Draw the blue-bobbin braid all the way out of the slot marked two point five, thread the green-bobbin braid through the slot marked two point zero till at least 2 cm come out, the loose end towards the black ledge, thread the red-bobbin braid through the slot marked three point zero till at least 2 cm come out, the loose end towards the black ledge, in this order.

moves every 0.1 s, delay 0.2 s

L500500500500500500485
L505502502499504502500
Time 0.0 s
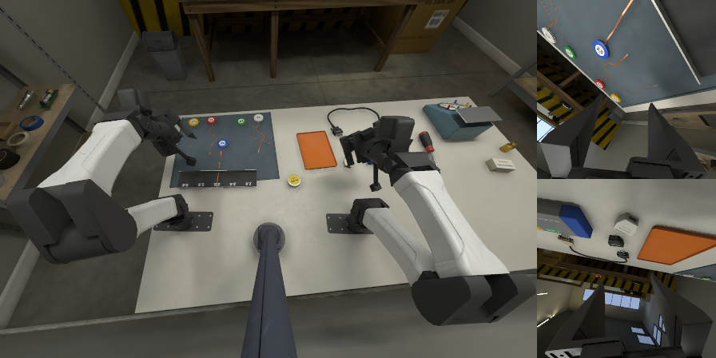C562 R578630347496561579412535469075 L426633356507580560422542453075

L513506505497510505500
L523511510495518509500
L531515515494525513500
L537517518493529516500
L539518519492531517500
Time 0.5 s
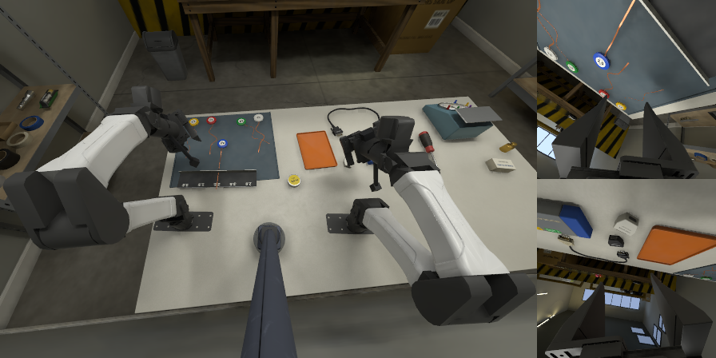C562 R578630347496561580412535469075 L432636358510583555413534464060

L536516516492530516500
L531514513492527514500
L524512509493522511500
L518510506495518509500
L513507504496514507500
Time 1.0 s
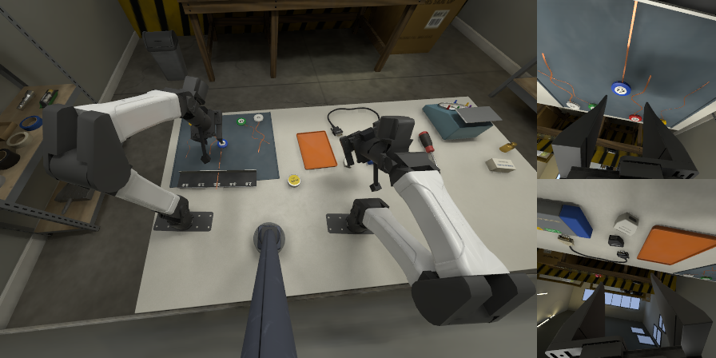C562 R578630347496561580412535469075 L448643365510591539401508506060

L510505503497510505500
L506503503498506503500
hold
hold
hold
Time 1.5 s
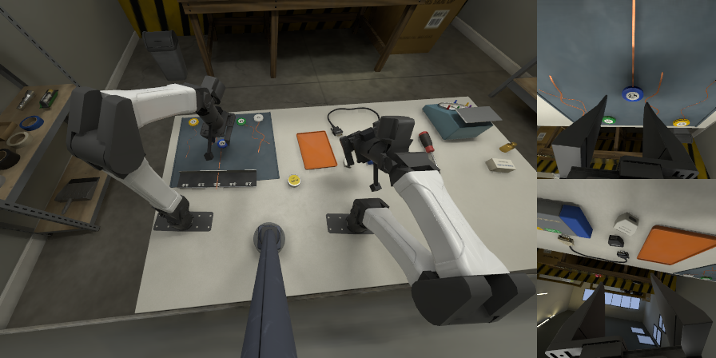C562 R578630347496561580412535469075 L453646367509594533403501523060

L498508507
L495516514
L495521518
L494521517
L496517513
L499513509
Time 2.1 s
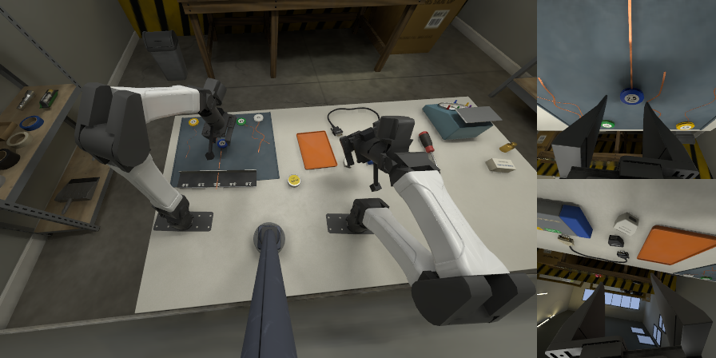C562 R578630347496560580412535469075 L452651371508594532403501523060

L500510505
L500508503
hold
hold
L499504500499500500480
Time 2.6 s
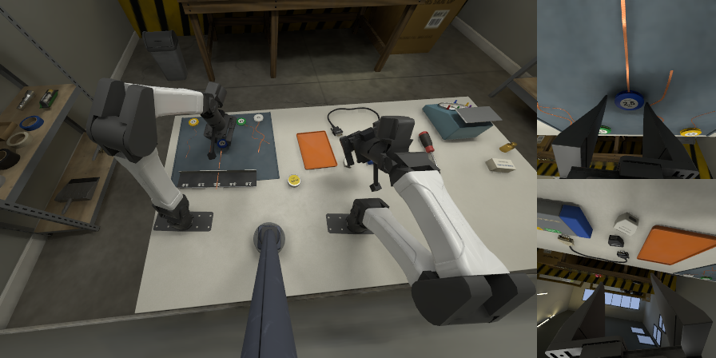C562 R578630347496561580412535469075 L451656375508594533403500523060

hold
hold
L499503500500500501493
hold
hold
L497504500
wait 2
L499500503
L498496509
L498495523
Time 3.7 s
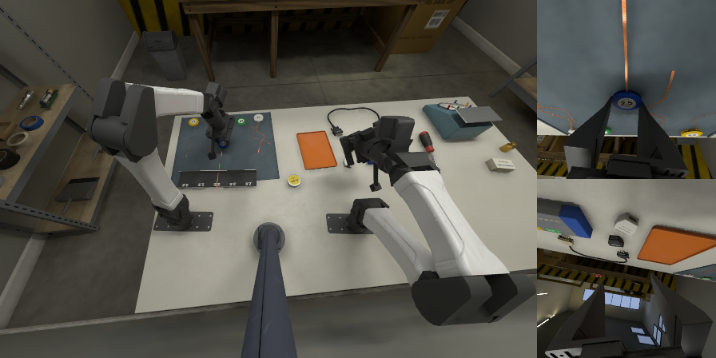C562 R578630347496561580412535469075 L452656375509594533403501523043

L497495536
L497497543
L497498543
L497501536
L498504528
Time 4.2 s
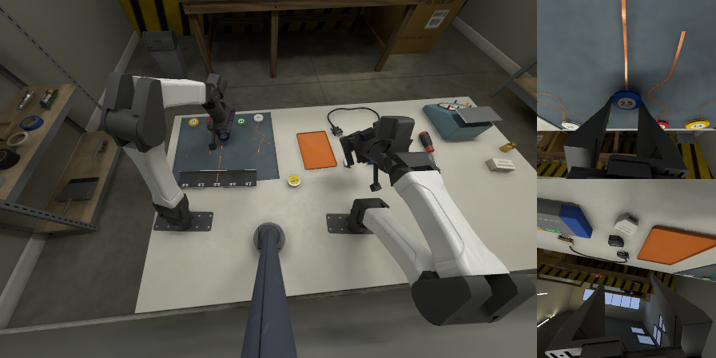C562 R578630347496561580412535469075 L451655386508594533403500523043

L498506517
L499507511
L499505507
L500504505499501500512
hold
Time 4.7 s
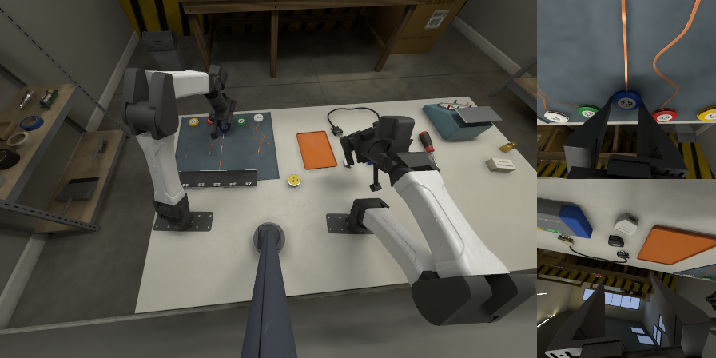C562 R578630347496561579412535469075 L450656398508594533403500523043

hold
hold
L499503501500500499500
hold
hold
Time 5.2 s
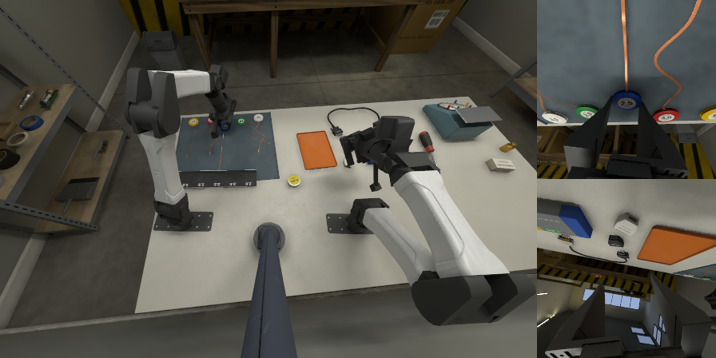C562 R578630347496561580412535469075 L450656399507594533403499524050

hold
L501495495497494499500
L503487491495487498500
L513480487493478497500
L527477485493472497500
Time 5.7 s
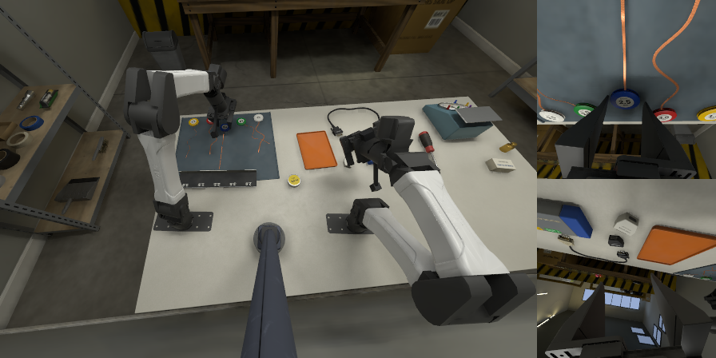C562 R578630347496561580412535469075 L450655398507595532402501519055

L541480484493470497500
L549488483493469497460
L551495482491469497460
L550499482490469497460
L551500482490468497500
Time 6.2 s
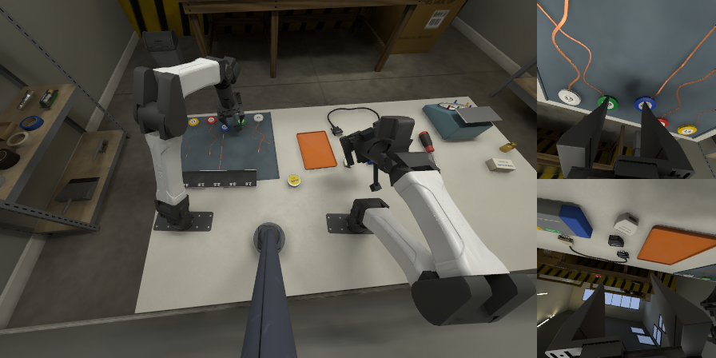C562 R578630347496561580412535469075 L466647391500598522404506474042

L550501482491469497500
L544503484492472497500
L537505487493475498500
L528507491494480498500
L522507493495484498500
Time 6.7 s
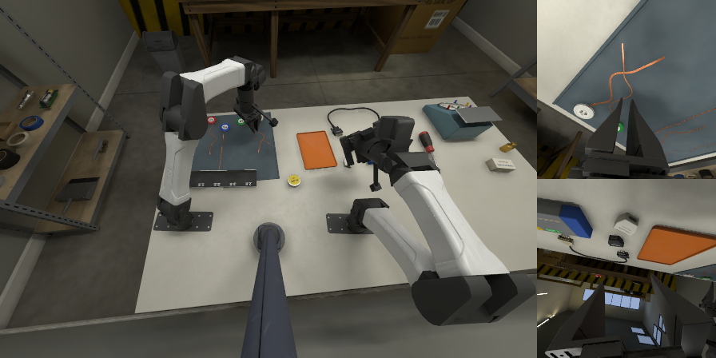C562 R578630347496561579412535469075 L488647383499600507428504431013

L516506494496488499500
L512505496497492499500
hold
hold
hold
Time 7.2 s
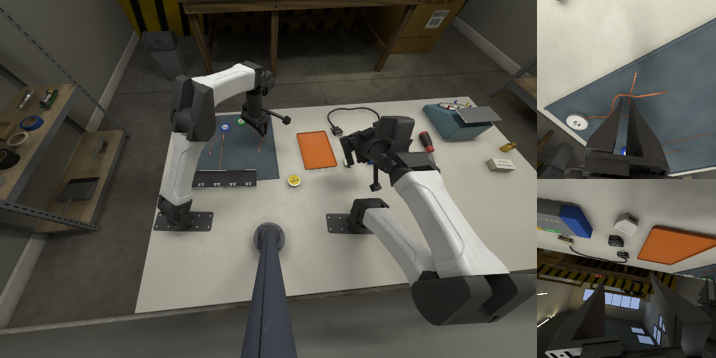C562 R578630347496561579412535469075 L496650380500600500445500417013

L499511497
L497521495499501499500
L498523493
L499516496
R500500500 L500500500500500500500
hold
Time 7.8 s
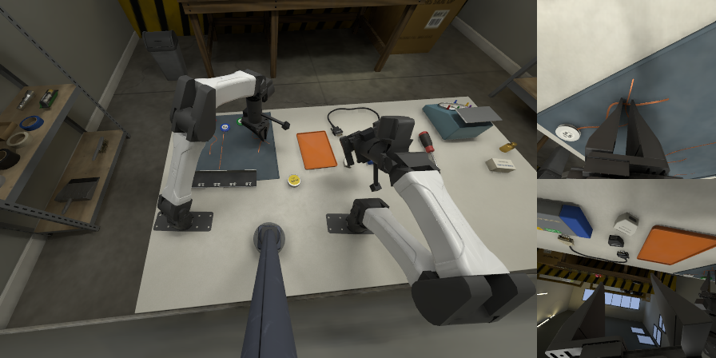C562 R578630347496561580412535469075 L495656379500600499444499417013

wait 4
L499497501
L498495502
L497496502
L498499503
L498503502
L499506501
L499507500
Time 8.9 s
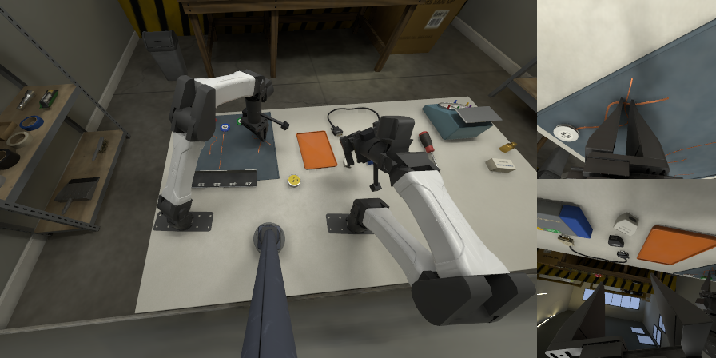C562 R578630347496561580412535469075 L494656379500600499445499417013

hold
hold
L499505500500500500493
hold
L497506500499500500497
hold
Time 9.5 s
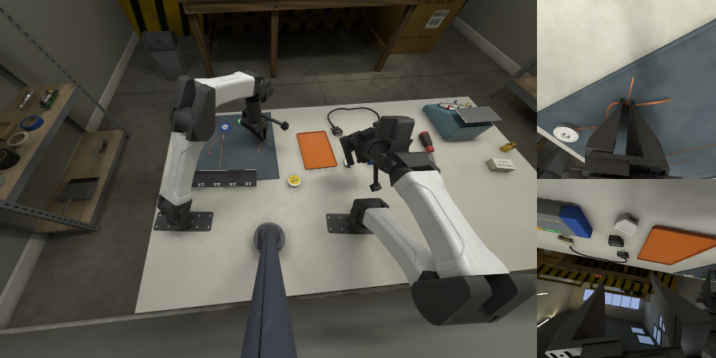C562 R578630347496561580412535469075 L495656380501600500444500417005

L498506499499500501506
hold
hold
hold
hold
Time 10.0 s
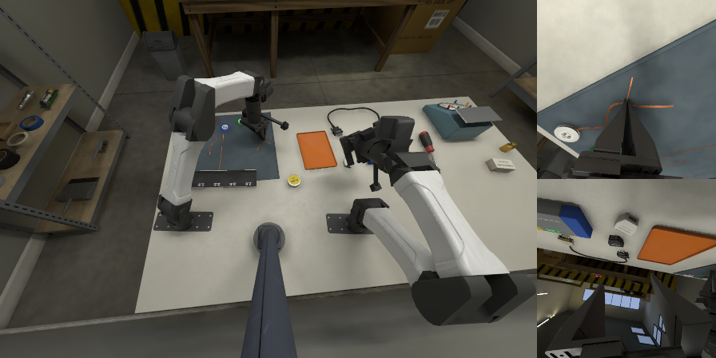C562 R578630347496561580412535469075 L495656380501600499444500417002

hold
L498506499500500501507
hold
hold
hold
hold
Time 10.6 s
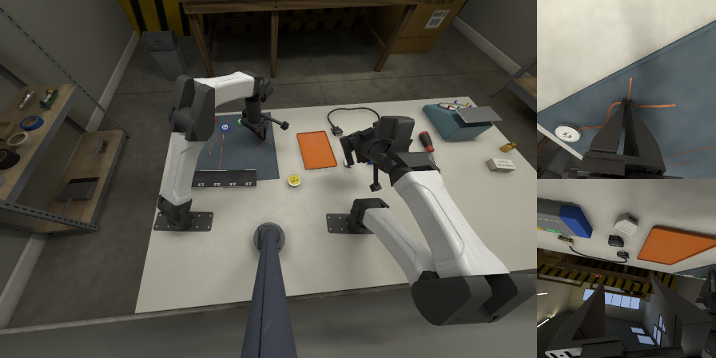C562 R578630347496561580412535469075 L495656380501600500444501417007

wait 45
L498506499499500501495
hold
hold
L498506498499500501506
hold
hold
hold
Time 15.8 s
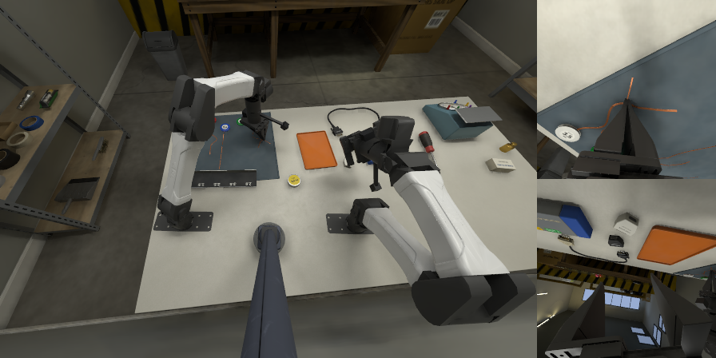C562 R578630347496561580412535469075 L495656380502600500444501417002

L497506498
hold
hold
L498506498499500502507
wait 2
L496506499498500501497
hold
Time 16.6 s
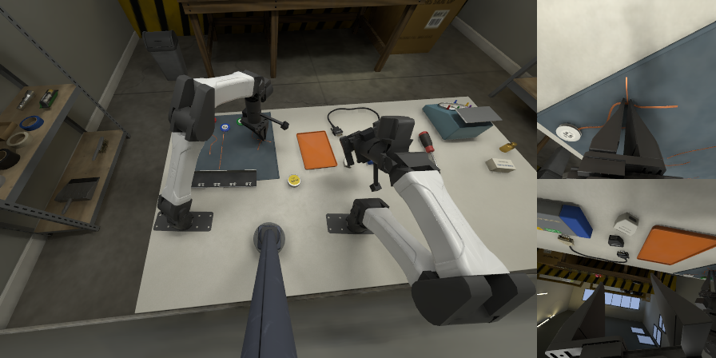C562 R578630347496561580412535469075 L495656380501600500444501417008

L498506498499500502508
hold
hold
L496506498498500501495
hold
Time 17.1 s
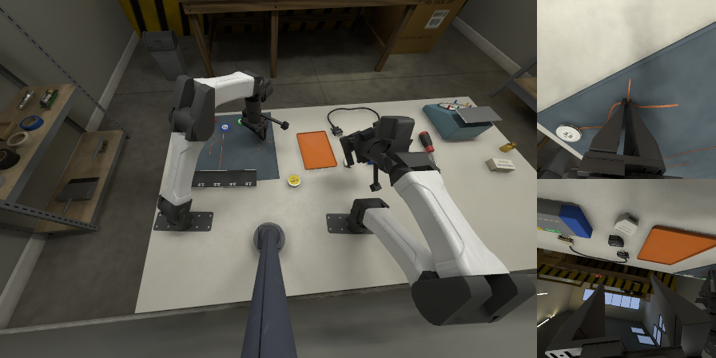C562 R578630347496561580412535469075 L495656380502600500444501417007

L497506497498500502505
hold
hold
L497506498
hold
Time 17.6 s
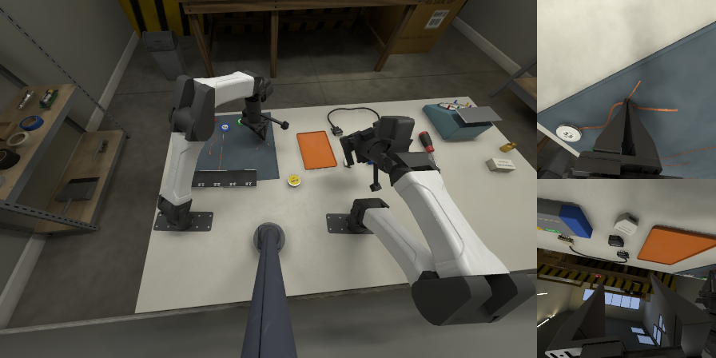C562 R578630347496561580412535469075 L495656380502600500444501417002

hold
hold
hold
L497506498499500502507
hold
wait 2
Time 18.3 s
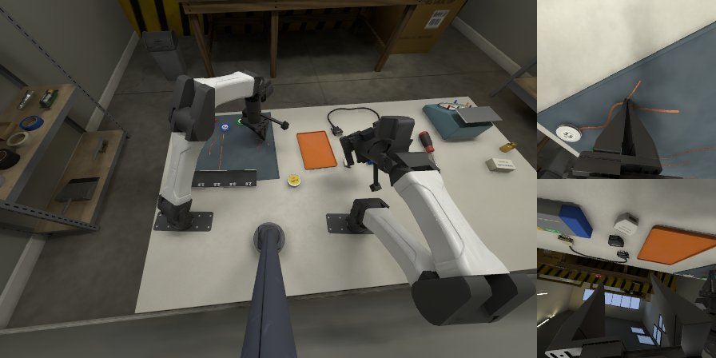C562 R578630347496561580412535469075 L495656380502600501444502417006

L496506497498500502500
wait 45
L496506497498500502495
hold
L497506497499500502506
hold
